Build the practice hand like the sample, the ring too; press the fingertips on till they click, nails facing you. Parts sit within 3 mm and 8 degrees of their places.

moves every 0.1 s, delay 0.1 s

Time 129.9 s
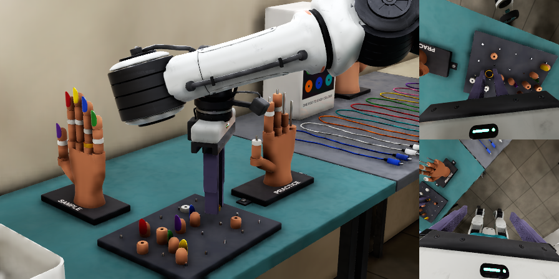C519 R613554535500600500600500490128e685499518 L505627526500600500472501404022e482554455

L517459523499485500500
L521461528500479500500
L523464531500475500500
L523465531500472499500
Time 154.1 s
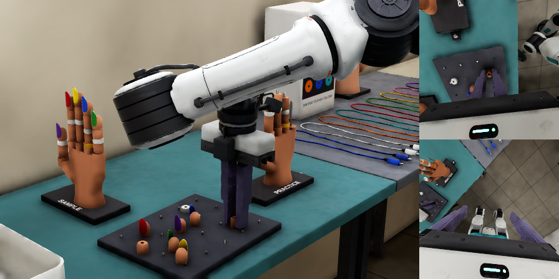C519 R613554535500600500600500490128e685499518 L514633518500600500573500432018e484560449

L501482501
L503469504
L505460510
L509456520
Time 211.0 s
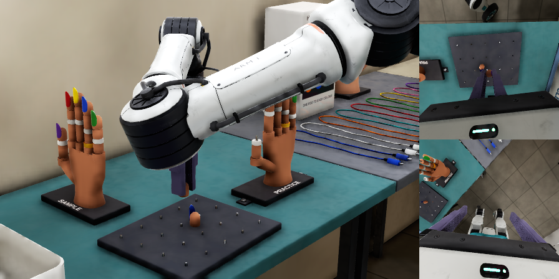C519 R613554535500600500600500490128e685499518 L492613516500600500445500417018e487563441

L525480532500468500500e483466535
L526487532500465499500
L524490532501464499500
L523492531501464499500
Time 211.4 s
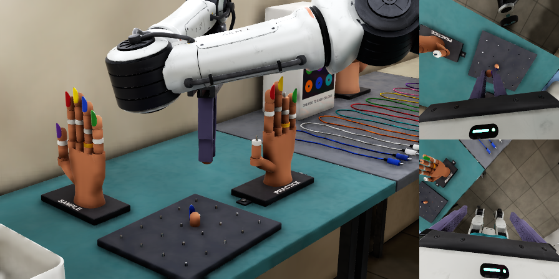C519 R613554535500600500600500490128e685499518 L502605529499600499489499401018e481550457

L524491531501464499500
L524491531501463499500
L525490533501464500500
L527490536501466500500
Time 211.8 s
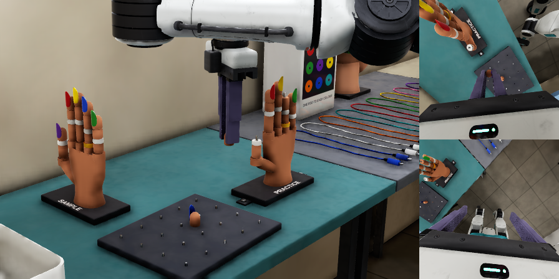C519 R613554535500600500600500490128e685499518 L513601542499600499542499409018e480532473

L528492537501469499500
L525497532501480499500
L519503524501491499500
L510510514
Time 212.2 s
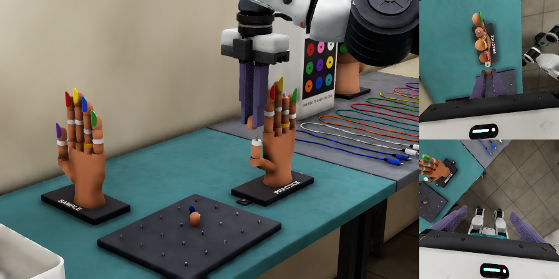C519 R613554535500600500600500490128e685499518 L524598556499600499572500431018e488514491

L503513505
L500512501
L500509500
L499505500
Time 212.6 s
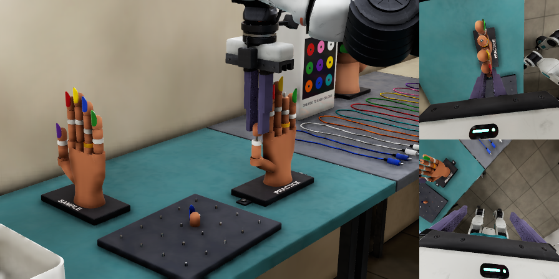C519 R613554535500600500600500490128e685499518 L526603558500600500573500432018e491513496

hold
hold
L500506500
L500511500
L500514500
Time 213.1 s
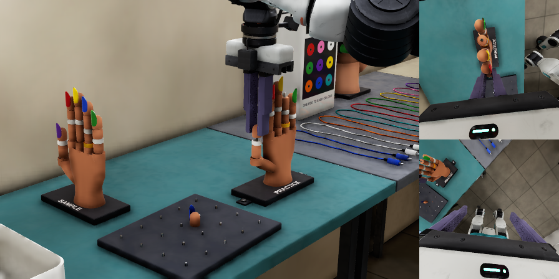C519 R613554535500600500600500490128e685499518 L526604558500600500573500432018e491513496

L500516500
L500514500
L500511500
L500505500e501497500
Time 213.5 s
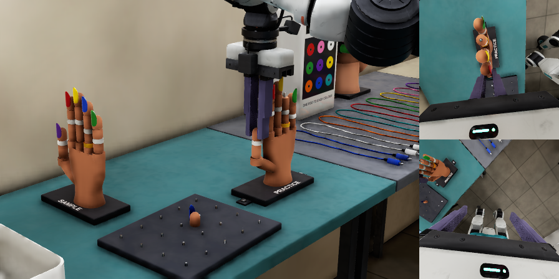C519 R613554534500600500600500490128e685499518 L526605558499600500573501432018e491513497

L500498500
L500497500
hold
hold
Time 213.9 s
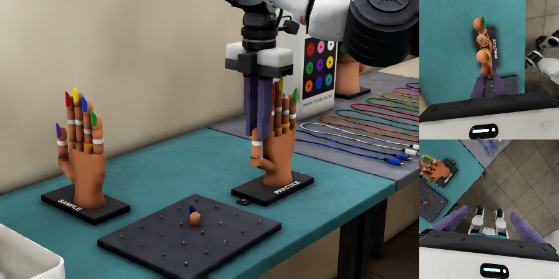C519 R613554535500600500599500490128e685499518 L526605558500600500573499432018e491512497

hold
L500498500500500500512
L500499500
hold
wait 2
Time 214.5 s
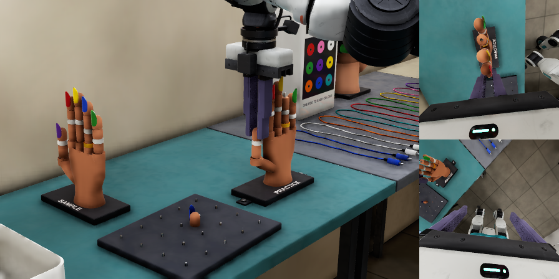C519 R613554535500600500600500490128e685499518 L526605558500600500573500432026e491512497

hold
L500501500
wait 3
L500493500
L500485499
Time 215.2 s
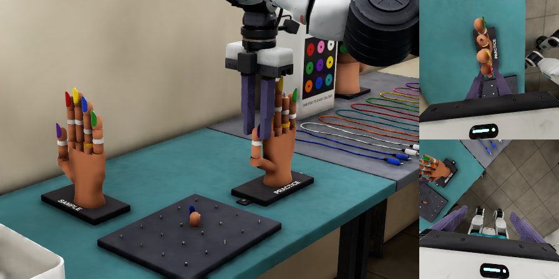C519 R613554535500600500600500490128e685499518 L526605558500600500573500432030e492512497

L499475498
L497471496500498500500
L493479490500492500500
L488493484500484500500
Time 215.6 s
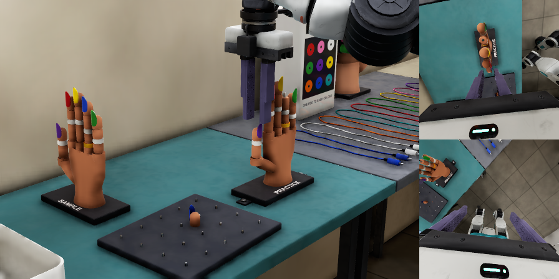C519 R613554535500600500600500490128e685499518 L525595558500600500574500432030e490510493

L486504482500475500500
L486509482499468500500
L487510483499465501500
L488510484499464501500e490521483
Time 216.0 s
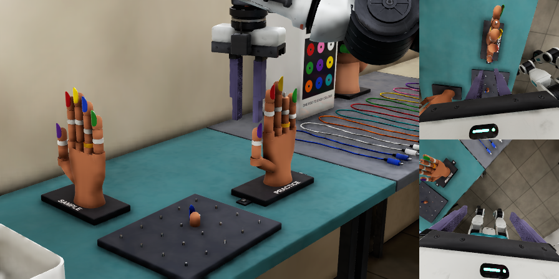C519 R613554535500600500600500490128e685499518 L520595550501600500592500462030e485515485

L489509485500464500500
L489509486500464500500
L490508487500465500500
L491508487499465500500
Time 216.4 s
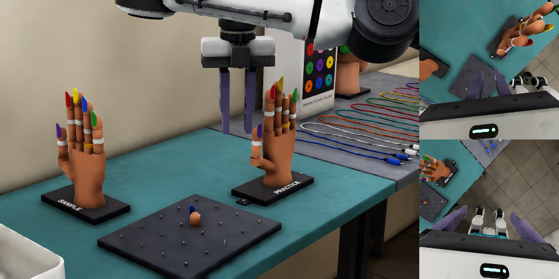C519 R613554535500600500600500490128e685499518 L515599544500600500599500515030e481525477

L491508488499465500500
L491508488500464501500
L491508487500464501500
L491508488500465500500
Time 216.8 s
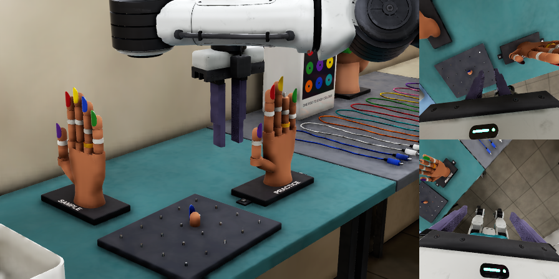C519 R613554535500600500600500490128e685499518 L511603539500600500577500563030e480537470

L490508488499465500500
L490508487499465500500
L490508487499465501500e504522486
L490509487500465501500e504518485
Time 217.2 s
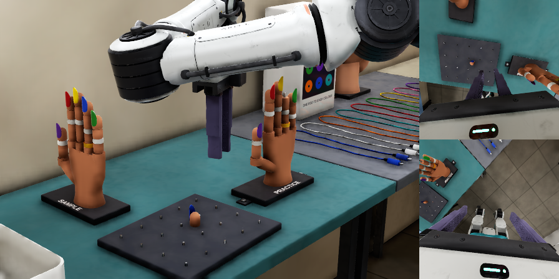C519 R613554535500600500600500490128e685499518 L506606533501600500535500594030e481550463

L490509486500464500500e505516484
L490509486500464500500e504511483
L489511485499465500500e504508482
L488514484499466500500e503503481
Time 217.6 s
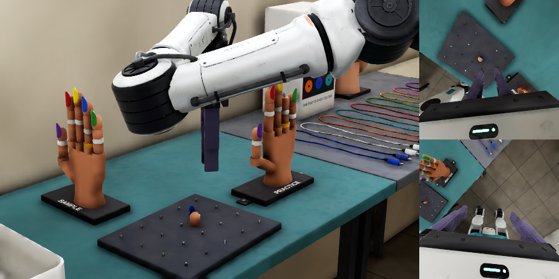C519 R613554535500600500600500490128e685499518 L502610528500600501481499598030e483558456

L488518485500467500500e505507480
L489522486500471501500
L492521490500483501500
L496517495
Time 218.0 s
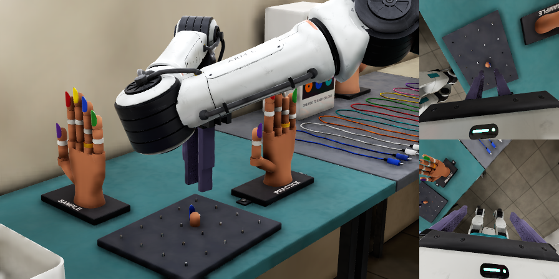C519 R613554535500600500600500490128e685499518 L497618521500600500438500578030e485562447

L499510498
L500504500500500500500
hold
hold
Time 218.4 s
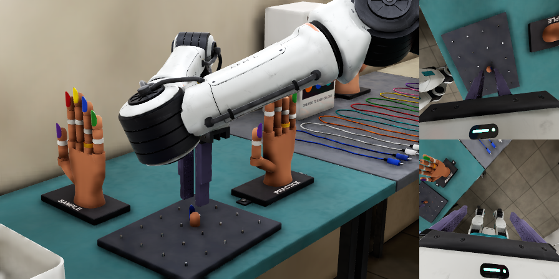C519 R613554535500600500600500490128e685499518 L496622520500600500434500575030e486563445

L500504500
L500510500
L500517500
L500520500
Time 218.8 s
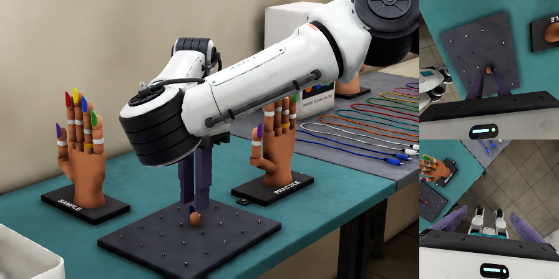C519 R613554535500600500600500490128e685499518 L496625520500600500434500575030e486564445

L500517500
L500513500
L500507500500500500500
hold
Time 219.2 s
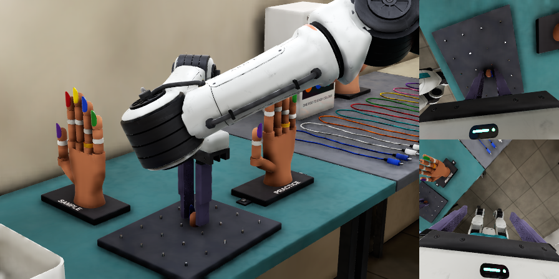C519 R613554535500600500600500490128e685499518 L496632520500600500434500575030e487565445

hold
L500500500500500500470
L500500500
hold
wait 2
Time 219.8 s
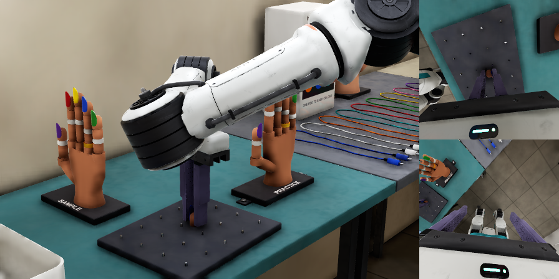C519 R613554535500600500600500490128e685499518 L496633520500600500434500575018e487565445

hold
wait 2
L500492500
L501483501
L504471504500501500500
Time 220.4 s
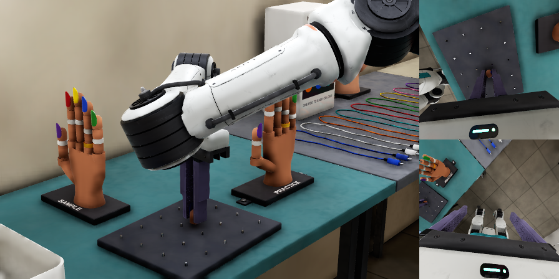C519 R613554535500600500600500490128e685499518 L496630520500600500434500575018e487565445

L507461508500505500500
L511459514499517500500e488478521
L515464520499529500500
L517471522500535500500
